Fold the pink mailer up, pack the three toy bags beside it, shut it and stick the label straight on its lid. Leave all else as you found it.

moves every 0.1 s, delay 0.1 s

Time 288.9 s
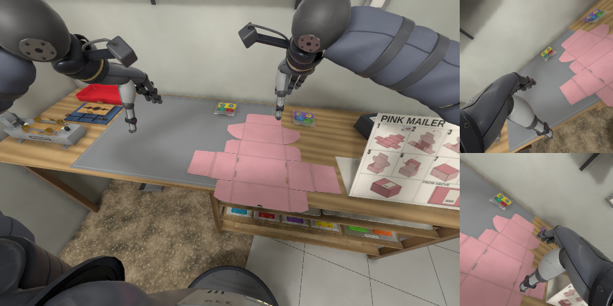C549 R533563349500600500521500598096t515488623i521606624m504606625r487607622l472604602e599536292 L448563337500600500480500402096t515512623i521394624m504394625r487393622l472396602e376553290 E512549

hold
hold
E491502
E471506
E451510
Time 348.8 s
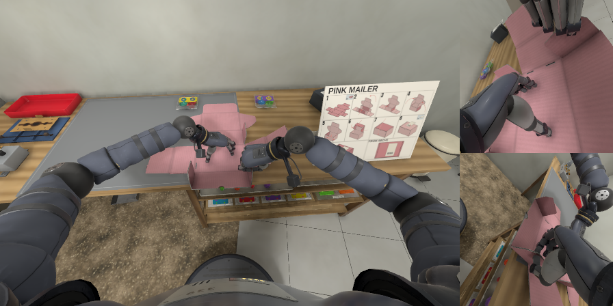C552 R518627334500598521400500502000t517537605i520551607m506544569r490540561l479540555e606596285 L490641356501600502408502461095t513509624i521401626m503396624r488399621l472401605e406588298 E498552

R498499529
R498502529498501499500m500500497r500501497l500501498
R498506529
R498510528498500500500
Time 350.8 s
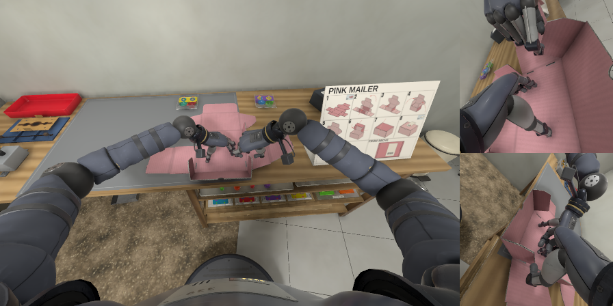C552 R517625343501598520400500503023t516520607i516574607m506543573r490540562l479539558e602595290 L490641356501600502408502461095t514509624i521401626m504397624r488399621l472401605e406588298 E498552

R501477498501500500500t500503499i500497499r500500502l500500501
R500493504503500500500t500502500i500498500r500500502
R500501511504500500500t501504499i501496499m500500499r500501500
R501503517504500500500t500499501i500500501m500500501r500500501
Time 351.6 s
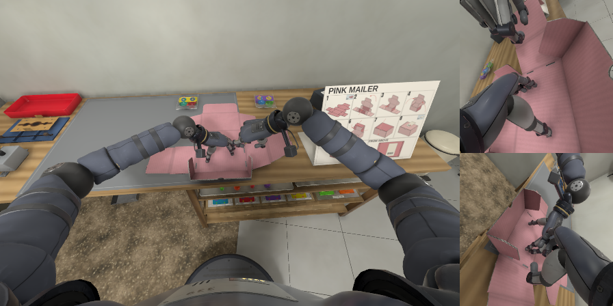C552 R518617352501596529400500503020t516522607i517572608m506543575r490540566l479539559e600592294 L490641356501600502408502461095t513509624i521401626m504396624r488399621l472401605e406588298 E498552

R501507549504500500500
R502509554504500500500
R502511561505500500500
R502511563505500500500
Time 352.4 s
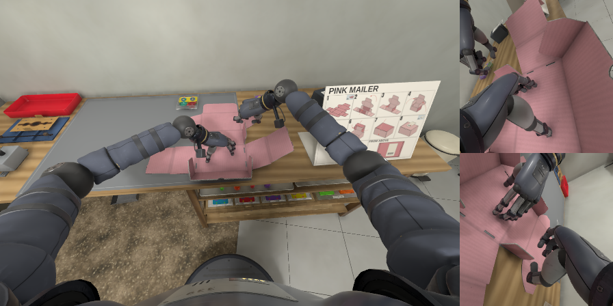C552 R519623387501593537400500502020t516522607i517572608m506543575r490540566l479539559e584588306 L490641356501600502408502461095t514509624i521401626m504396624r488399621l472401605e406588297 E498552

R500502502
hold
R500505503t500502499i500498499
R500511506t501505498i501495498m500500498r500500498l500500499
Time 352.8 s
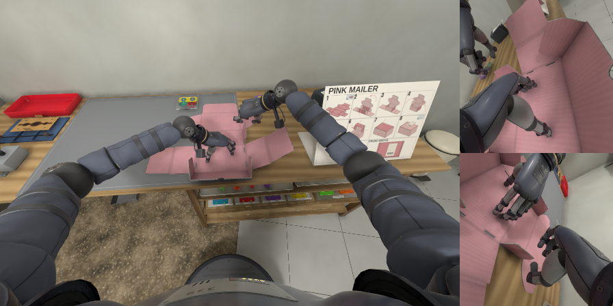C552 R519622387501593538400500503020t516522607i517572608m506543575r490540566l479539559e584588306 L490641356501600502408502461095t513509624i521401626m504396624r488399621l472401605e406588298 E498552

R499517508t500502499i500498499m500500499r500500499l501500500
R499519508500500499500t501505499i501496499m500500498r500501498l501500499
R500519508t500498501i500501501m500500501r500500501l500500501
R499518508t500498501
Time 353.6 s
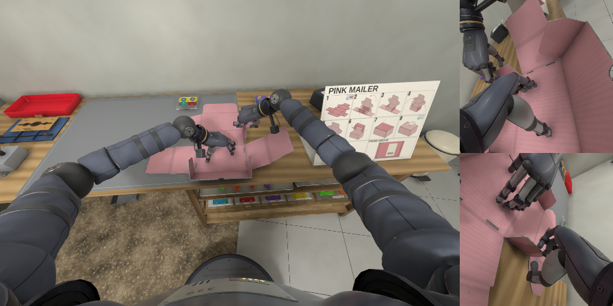C552 R518633391502593538400501503017t517524606i517569607m506543574r490540566l479539560e578590307 L490641356501600502408502461095t513509624i521401626m504396624r488399621l472401605e406588298 E498552

Rt501505500i500496500
hold
Ri500495500
Rt500502500i500495500
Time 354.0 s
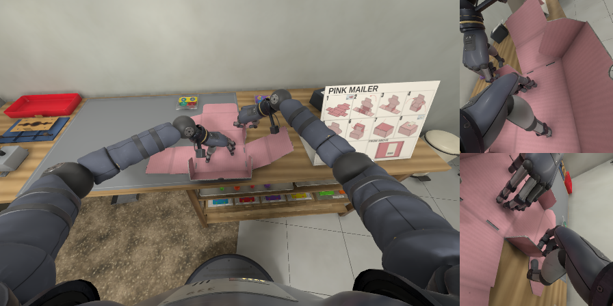C552 R518633391502593538400501503010t518529606i517565607m506543574r490540566l479539560e578590307 L490641356501600502408502461095t513509624i521401626m504396624r488399621l472401605e406588298 E498552

Rt500501500i501495500
Rt500502500i501495500
Rt500503500i501495500
Rt500503500i500495500
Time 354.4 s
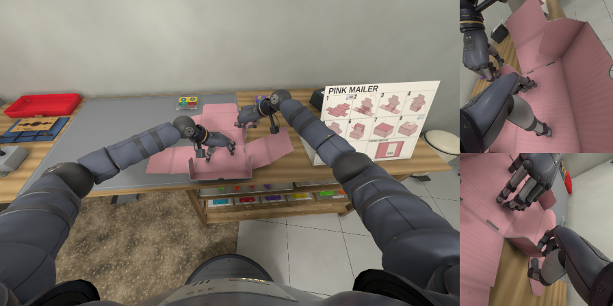C552 R518633391502593538400501503005t518531606i519560608m506543574r490540566l479539560e578590307 L490641356501600502408502461095t513509624i521401626m504396624r488399621l472401605e406588298 E498552

Rt500504500i500495500
Ri500495500
Rt500503500i501495500
Rt500503500i501495500
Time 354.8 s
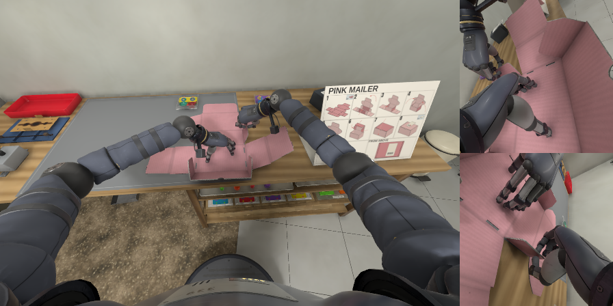C552 R518633391502593538400501503000t518535607i519554608m506543574r490540566l479539560e578590307 L490641356501600502408502461095t513509624i521401626m504396624r488399621l472401605e406588298 E498552

Rt500503500
Rt500501499i500498499
Rt501506496i501494496m500500498r500501498l500500498
Rt501510493i502490493m500500497r500500497l501500497
R499501501t501512493i502489492m500500497
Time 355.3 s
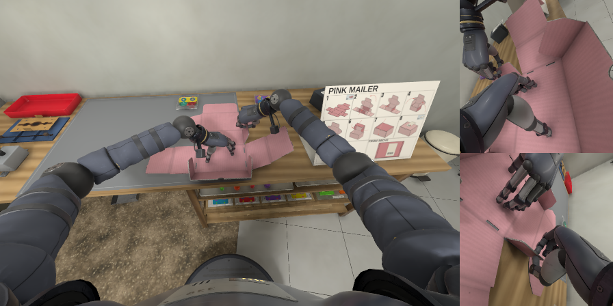C552 R518633391501593538400501503000t518536606i519552608m506543573r490540564l479539558e578590307 L490641356501600502408502461095t513509624i521401626m504396624r488399621l472401605e406588298 E498552

R497499499501500500500t501513493i502487492m500500497r500500497l501501497
R496496495502500500500m500500497r500500497
R497493490502500500500m500500497l500500498
R497492485503500500500m500500497r500500497l500500498
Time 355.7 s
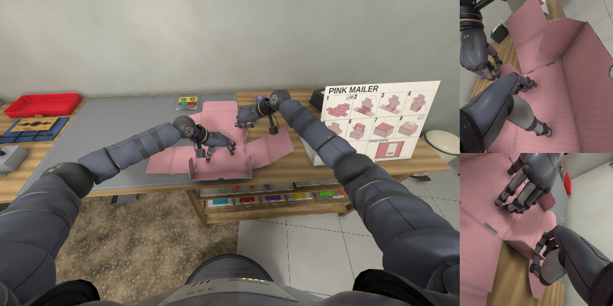C552 R516631389501592540400500502000t518537606i520552608m506543569r490540561l479540555e580591305 L490641356501600502408502461095t514509624i521401626m504396624r488399621l472401605e406588298 E498552

R499492482504500500500
R499493480504500500500i502488491m500500497r500501497l500501498e521503489
R499494478504500499500
R499496477504500499500t502511494m500500497r500501498l500501498
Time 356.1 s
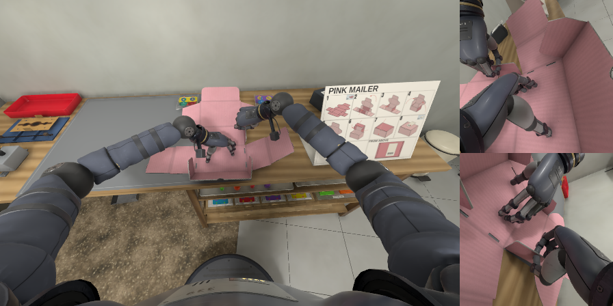C552 R516627382501588547400500502000t517538606i519552608m506543566r490541558l479540553e588593301 L490641356501600501408502461095t513509624i521401626m505396624r488399621l472401605e406588298 E498552

R499499477504500500500
R500503477504500500500
R500506477504500500500m500501499r499501499l500501499
R500509477504500499500
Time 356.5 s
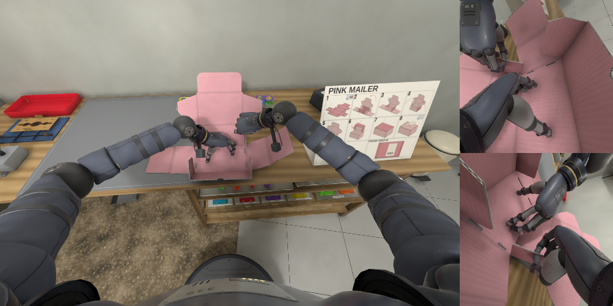C552 R515626373501585553400500502000t517538606i519551608m506544564r490541557l478541551e595596295 L490641356501600502408502461095t513509624i521401626m505396624r488399621l472401605e406588298 E498552

R501512478504500499500
R501515480504500500500m500501499r500501499 Lt502496501
R501517482504500500500
R501516487503500500500
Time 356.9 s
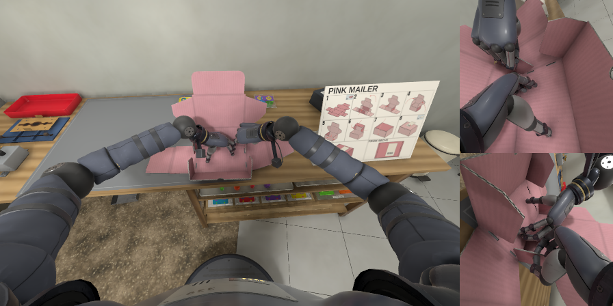C552 R515629365501581558400500503000t517537606i519551608m506545563r490542556l478542551e598599290 L490641356501600502408502461095t513509624i521401626m504396624r488399621l472401605e406588298 E498552

R501511494
hold
Lt502497501
hold
L495501496i500499499
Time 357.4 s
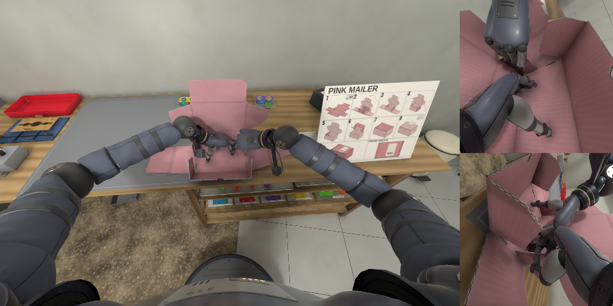C552 R516631362501580560400500502000t517537606i519551608m506545562r490543556l478542551e600601286 L490641356501600502408502461095t513509624i521401626m504396624r488399621l472401605e406588298 E498552

L490480491t502499500i500497499m500501501r500498500l500497499
L486459488497497499500t502506498i500493497m500496500r500493499l500494496
L484449488495492496500t500516493i500483492m500485494r500483493l500488492
L483453487491486494500t502522489i500479488m500482490r500482490l499481485
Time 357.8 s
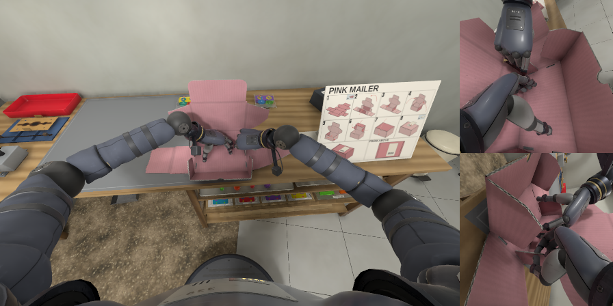C552 R516631362501580560400500502000t517537606i519551608m506545562r490543556l478542551e600601286 L486629351502600499409501458096t515510623i521396624m504395625r488394621l472397603e398583295 E498552

L482455488487481492500t500518490
L482462489485477490500t497510493i500491493m500491493r500491494l499491492e477485487
L484472492486476489500t499504497m500495497
L487483496488476488500t500501499
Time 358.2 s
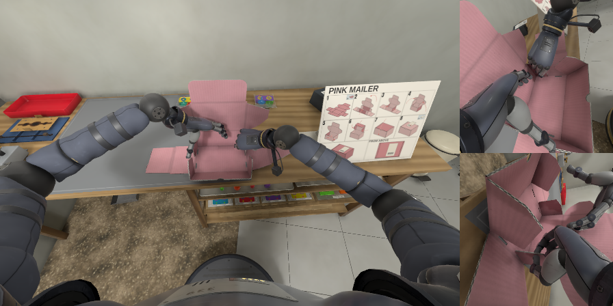C552 R516632362501580560400500502000t517537606i519551608m506545562r490543556l478542551e600601286 L479612345517597484426502433096t514530612i521377613m504378614r488377611l471380589e388578289 E498552

L491492499491476486500
L493497500493476484500
L494499500494476483500
L494500501494476484500
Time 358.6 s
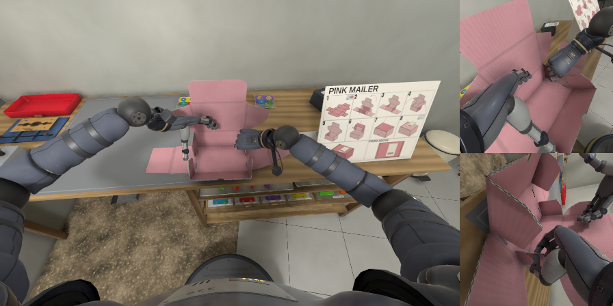C552 R516632362501580560400500502000t517537606i519551608m506545562r490543556l478542551e600601286 L476608345544588483454505411096t515531612i521376612m504376614r488375610l471380589e381580280 E498552

L495500501495476484500
L495501501495476484500
L495502501494476483500
L493508505495480487500
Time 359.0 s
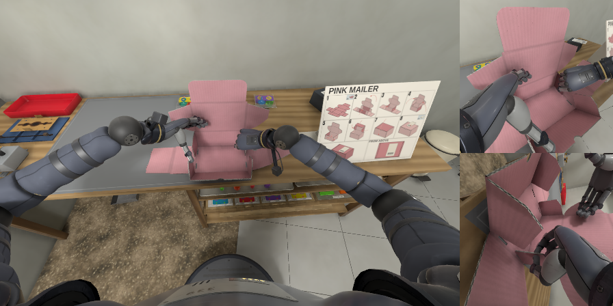C552 R516632362501580560400500502000t517537606i519551608m506545562r490543556l478542551e600601286 L475607345565576495485506401096t515531612i521376612m504376614r488375610l471380589e378583273 E498552

L492518510496489493500
L494519511497496497500
L497511506
hold
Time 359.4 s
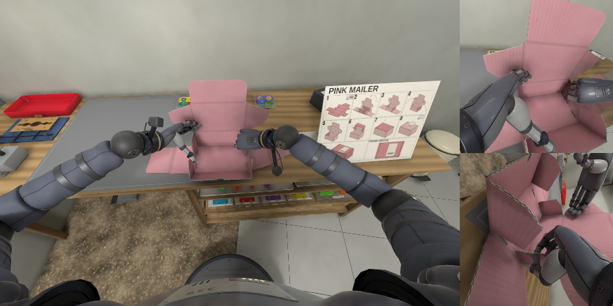C552 R516632362501580560400500502000t517537606i519551608m506545562r490543556l478542551e600601286 L472612349574567503505500400096t515531612i521376612m504376614r488375610l471380589e378589268 E498552

hold
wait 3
L500499500
hold
hold
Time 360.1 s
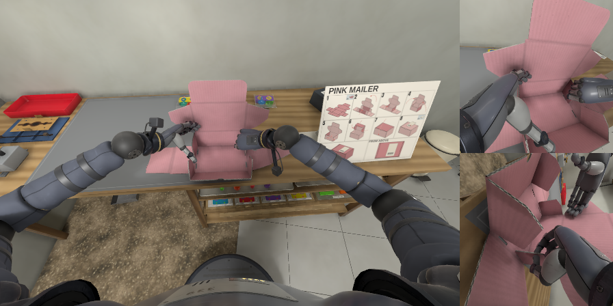C552 R516632362501580560400500502000t517537606i519551608m506545562r490543556l478542551e600601286 L472612349574567503505500400096t515531612i521376612m504376614r488375610l471380589e378588268 E498552

hold
R501503502
R501502503
R501502503
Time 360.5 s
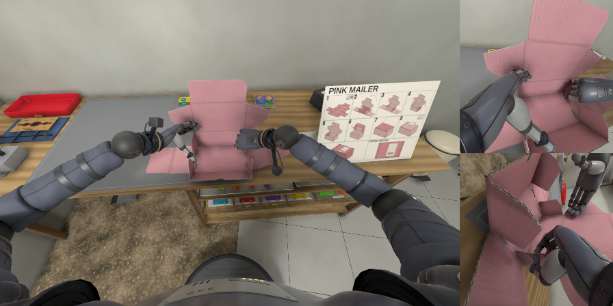C552 R516631362501580560400500502000t517537606i519551608m506545562r490543556l478542551e600601286 L472612349574567503505500400096t515531612i521376612m504376614r488375610l471380589e378588268 E498552

hold
hold
L501509502499501500500
L503517503497501500500
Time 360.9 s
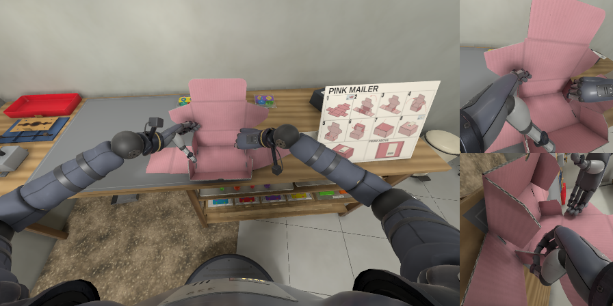C552 R516631362501580560400500502000t517537606i519551608m506545562r490543556l478542551e600601286 L472613349574567503504500400096t515531612i521376612m504376614r488375610l471380589e379589268 E498552

L507515503496501500500
L511508503497501500500
L516503503497500500500e509505512
Rt503512494r500501500 L518503503496500500500
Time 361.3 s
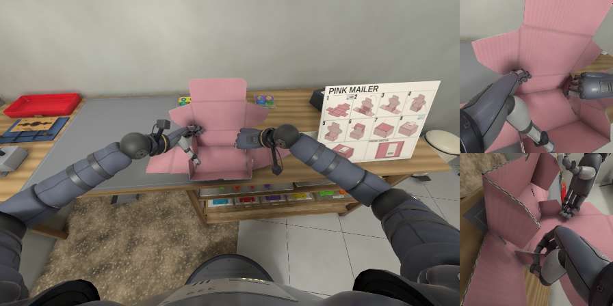C552 R516631362501580560400500502000t517537606i519551608m506545562r490543556l478542551e600600286 L477618350574567499503494400096t515531612i521376612m504376614r488375610l471379589e382591272 E498552

L515505503495500500500
L510509502494500500500
L505512501494500500500r499500500
L502514501494501499500
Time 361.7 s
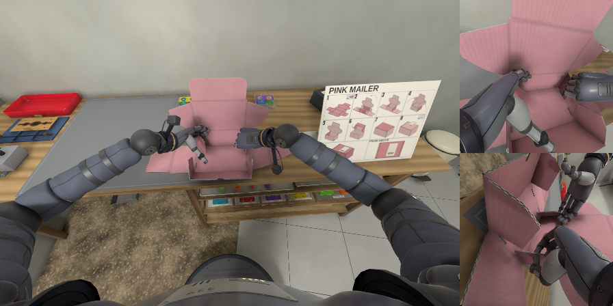C552 R516631363501580560400500502000t517537606i519551608m506545562r490543556l478542551e600600287 L481619351574567496504489401096t515531612i521376612m504376613r491373608l470378588e385592275 E498552

L501513500r496503502
L501512500r493504503
Lr491505504
Lr490505504
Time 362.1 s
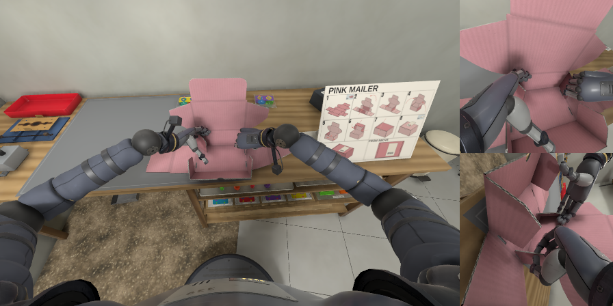C552 R516631363501580560400500502000t517537606i519551608m506545562r490543556l478542551e600601287 L481620351574568496504489401096t515531612i521376612m506375613r494372607l470379588e386593276 E498552

R500502502 Lr490506504
Lr489507505l502501501
R500502502500500500500 Lr489507505
Lr488507505
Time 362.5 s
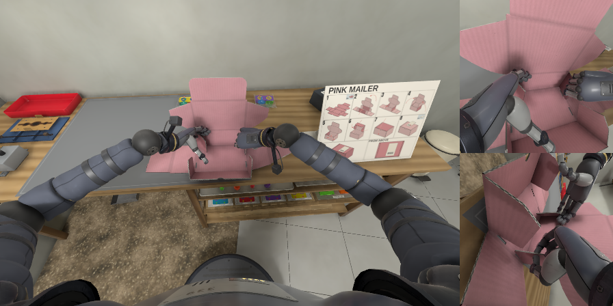C552 R516631363501580560400500502000t517537606i519551608m506545562r490543556l478542551e600600287 L481620351573568496504490401096t515531612i521376612m506375613r493373607l469379588e386593276 E498552

R500501502 Lr487508505l503501501
hold
Lr486508506
Lr488508506l504501500
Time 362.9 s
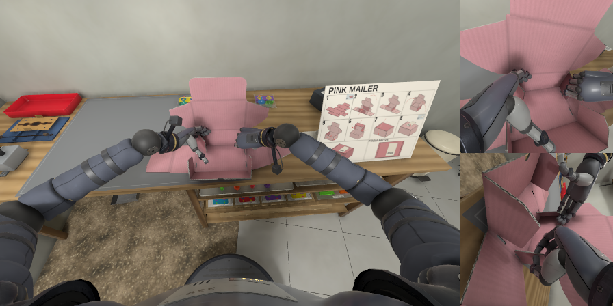C552 R516631363501580560400500502000t517537606i519551608m506545562r490543556l478542551e600600287 L480619351573568496504490401096t515531612i521376612m505376613r492374608l469379589e386593276 E498552

Rt503511494i502489493 Lr487509506l505501500
Rt501505497i501495497
Rt500499500i499500500 Lr486509505l506501500
Rt500498500i500502500
Rt500497500i500503500 Lm499499499l507501499
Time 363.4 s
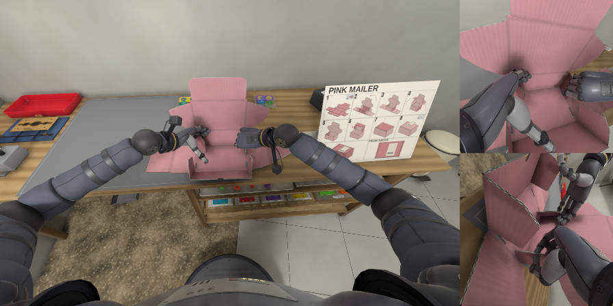C552 R516631363501580560400500502000t517536606i519552608m506545562r490543556l478542551e600600287 L480619352573568496504490401096t515531612i521376612m505376614r492375609l469381590e386593276 E498552

Rt500496501i500504500 Lm498499499r485508505
Rt500492501i499511500m500499503r500498502l500499502 Lm498498499l507500499
Rt499486500i498518500m500498507r500497504l500499503 Lr484508504l508500498
Rt499491500m500499508r500498507l501498506 Lr483508504l508499497
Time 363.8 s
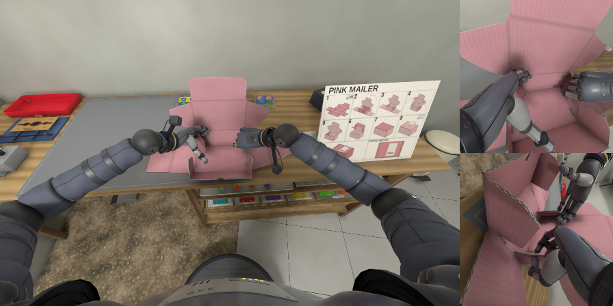C552 R516631363501580560400500502006t517530607i519559608m506544564r490542557l478541552e600600287 L480619352573568496504490401096t515531612i521376612m504377614r491375610l469381590e386593276 E498552

Rt499494501i498509500m500499507l500499504 Ll508499497
Rt500499500m500500505r500500503l500500503 Lm499498499r482508504l509498496
Rr500500502l500500502 Ll509497495
Rm500501502r500500502 Lm499498499r481508504l509497494
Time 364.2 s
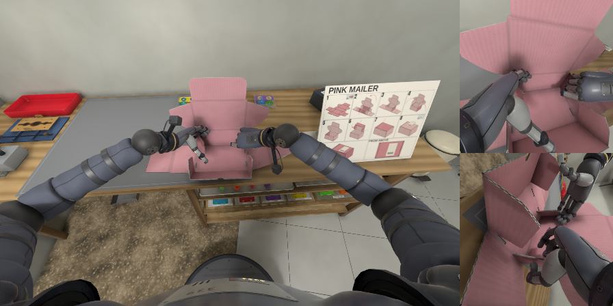C552 R516631363501580560400500502020t517522607i517571608m506543573r490541563l478540557e600600287 L480619352573568497505490401096t515531612i521376612m504376613r490376610l468381590e386593276 E498552

Rr500500502 Ll510496494
Rr500500502l501500501 Lr480508504l510496493
Lm501500500r480509504l510495492
Lm501501501l510495491
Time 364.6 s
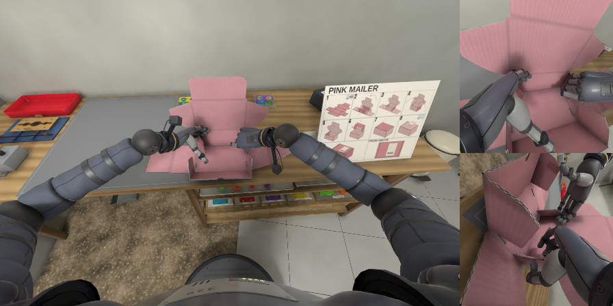C552 R516631363501580560400500502020t517522607i517571608m506544574r490541566l479540559e600600287 L480619352573568497505490401096t515531612i521376612m503374613r490374609l468379588e386593276 E498552

R501497498l500499501 Lr479510504
R502490492499500499500 Lr479511505l511495491
R504485487501500499500 Lr479512505
R505483484505501500500 Lr478513505l510496492
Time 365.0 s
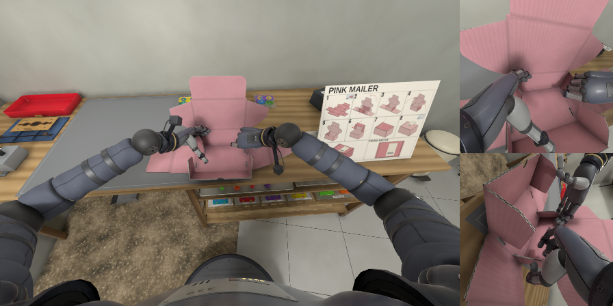C552 R516626360502579561400501502020t517522607i517571608m506544574r490541566l479539559e602599286 L480619351573568496504490401096t515531612i521376612m504375614r490373608l469377586e386593276 E498552

R507485479508501500500 Lr479513506
R509486476510501500500
R507490481509501500500 Lr479513506
hold
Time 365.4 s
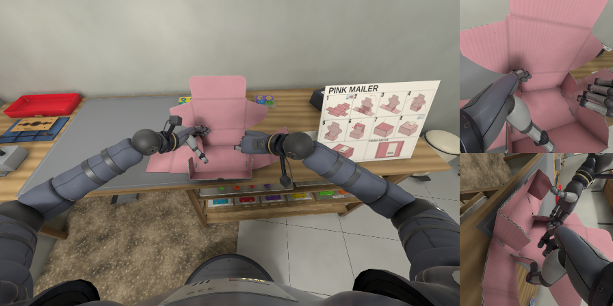C552 R520620350503571571400500504020t517522607i517572608m506544574r490541566l479539559e609600278 L480619352573568497505490401096t515531612i521376612m504375614r489373608l469377585e385593276 E498552

Ll511497493
R500502503 Lr480514507
hold
R501502500t500501500i500499500 Lr480514507
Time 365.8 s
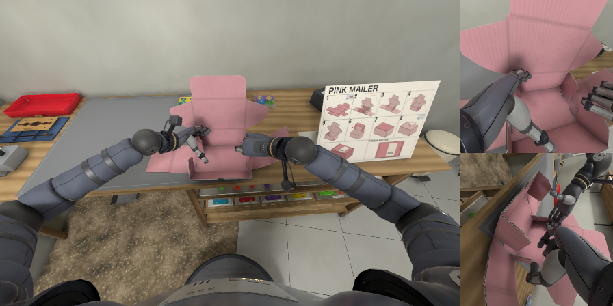C552 R520620350503570571400500504020t517522607i517572608m506544574r490541566l479539559e609600278 L480619352573568497505490401096t515531612i521376612m504375614r489374609l469377585e386593276 E498552

R502504490 Lr480515507l511497493
R503506481
R503507479499500499500t500504499i500497499
R501508483t500502500i500498500
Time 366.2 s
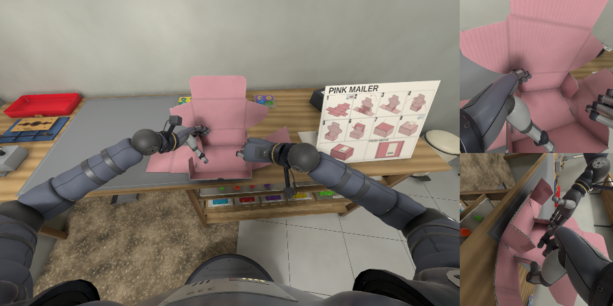C552 R521621344503570571400500504019t517523607i517571608m506544574r490541566l479539559e611600275 L480619352573568497505490401096t515531612i521376612m504375614r489375610l469377586e386593276 E498552

R500511488t500504499i501496499m500500499r500500499l500500499 Ll512497493
R499513493t500500501i500500501m500500501r500499500l501500500
R499509497t500499500
Rt500499500i500501500m500500501r500500501l500500501
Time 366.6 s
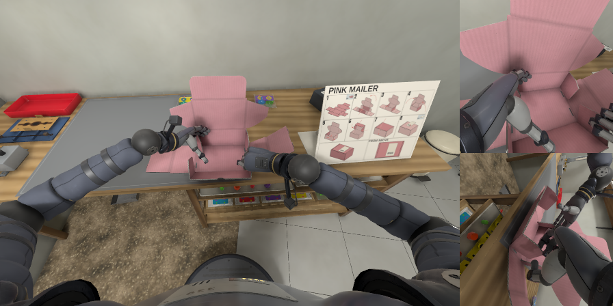C552 R520625339503570571400501504015t517526607i517568608m507544573r490540566l479539559e612602270 L480619352573568497505490401096t515531612i521376612m504375614r488375610l469377586e386593276 E498552

Lr481513505
R500503503499500500500t500504500i500495500
Rt500505500i500495500 Ll512498494
hold
Ri501495500
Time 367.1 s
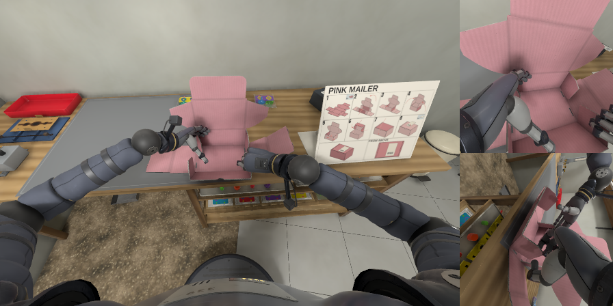C552 R520625338503570571400500504011t517528606i517565608m507544573r490540566l478539560e612602270 L480619352573568497505490401096t515531612i521376612m504375614r488377610l469377586e386593276 E498552

Ri501495500 Lr480511504l513498494
Rt501502500i501495500
Rt500503500i500495500 Lr480510504
Rt501504500i500499500
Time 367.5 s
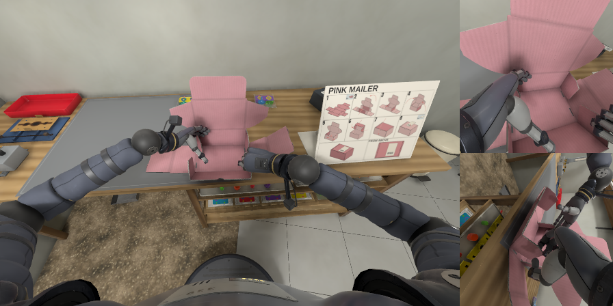C552 R520625338503570571400500504005t517531606i518560608m507544573r490540566l478539560e612602270 L480619352573568497505490401096t515531612i521376612m504375614r488377610l469377586e386593276 E498552

Rt500504500 Lr480510504
Rt500503500 Lr480510504
Rt500503500i500501500
Rt500503500
